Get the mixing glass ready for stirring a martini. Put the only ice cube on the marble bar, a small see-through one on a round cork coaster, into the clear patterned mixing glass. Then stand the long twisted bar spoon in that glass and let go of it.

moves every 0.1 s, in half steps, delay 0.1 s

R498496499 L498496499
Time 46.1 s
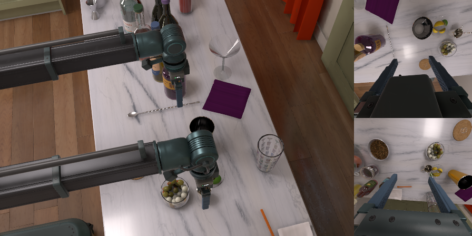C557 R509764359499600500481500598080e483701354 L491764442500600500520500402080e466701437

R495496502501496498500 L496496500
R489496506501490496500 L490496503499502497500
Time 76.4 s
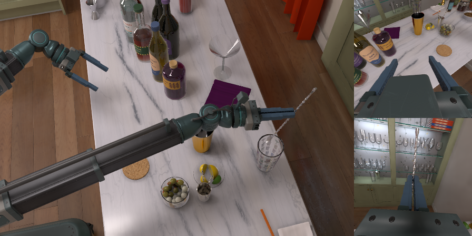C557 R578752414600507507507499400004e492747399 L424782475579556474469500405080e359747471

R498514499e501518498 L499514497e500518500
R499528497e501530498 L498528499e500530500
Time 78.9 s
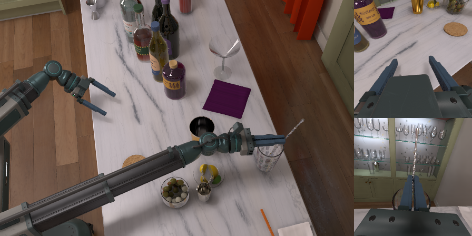C557 R578791414599507507507500400004e492786398 L424822475579556474469500405080e359786471

hold
hold
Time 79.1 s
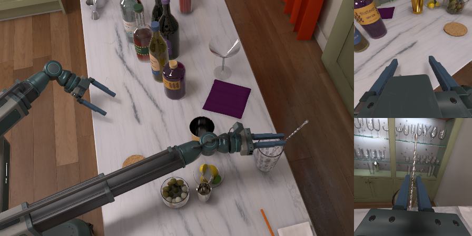C557 R578791414599507507507500400020e492786398 L424822475579556474469500405080e359786471

R496496499500500500528
R492496499
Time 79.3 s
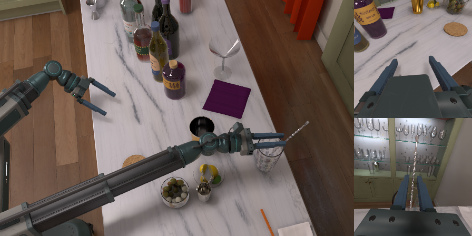C557 R578791414599507507507500400027e492786398 L424822475579556474469500405080e359786471

R486496498
R474496496
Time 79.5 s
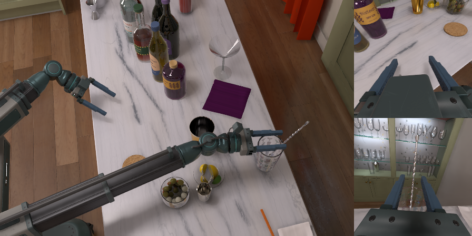C557 R577791414599507507508500400048e491786398 L424822475579556474469500405080e359786471

R459496494
R444494495
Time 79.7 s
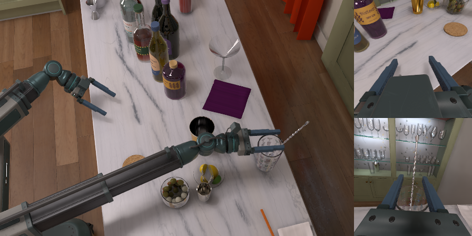C557 R574791413599507507508500400048e487786398 L424822475579556474469500405080e359786471

R433496495
R426496492
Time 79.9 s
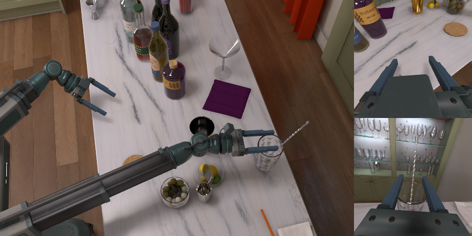C557 R568791413599507507508500400048e480786397 L424822475579556474469500405080e359786471

R423496493
R434496493
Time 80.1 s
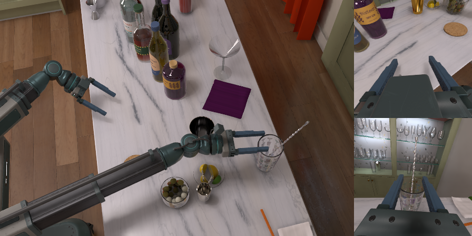C557 R559791412599507507508500400048e472786396 L424822475579556474469500405080e359786471

R448496494
R465496497
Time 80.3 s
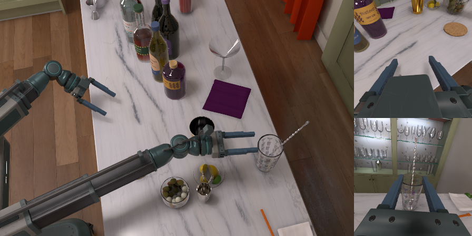C557 R553791412599507507508500400048e466786395 L424822475579556474469500405080e359786471

R477496497
R488496497
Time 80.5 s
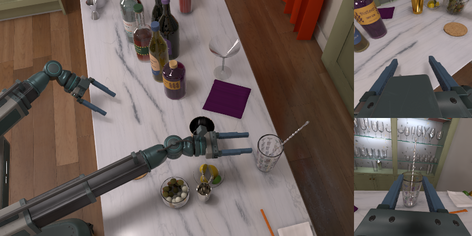C557 R549791412599507507507500400048e464786395 L424822475579556474469500405080e360786471

hold
hold
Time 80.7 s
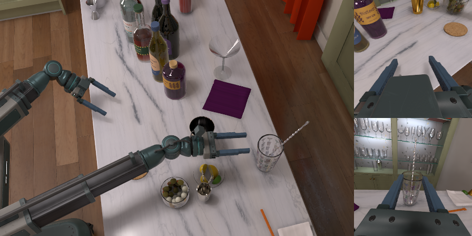C557 R548791412599507507507500400048e463786395 L424822475579556474469500405080e360786471

hold
hold
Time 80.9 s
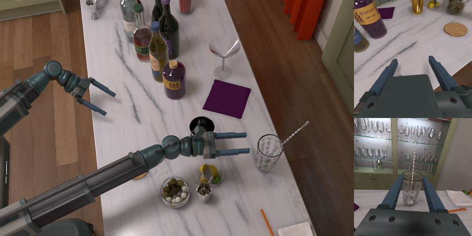C557 R549791412599507507507500400048e463786395 L424822475579556474469500405080e360786471

hold
hold
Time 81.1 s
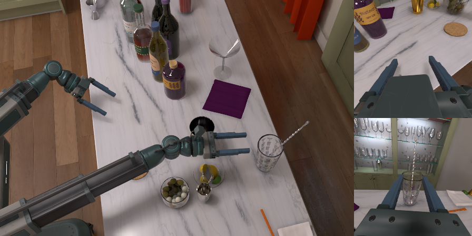C557 R549791412599507507507500400048e463786395 L424822475579556474469500405080e360786471

hold
hold
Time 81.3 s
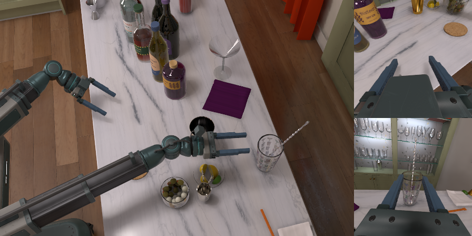C557 R549791412599507507507500400048e463786395 L424822475579556474469500405080e360786471

hold
hold
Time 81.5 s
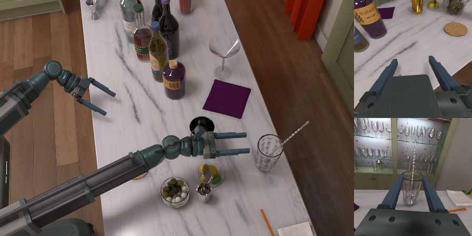C557 R549791412599507507507500400048e463786395 L424822475579556474469500405080e360786471

done
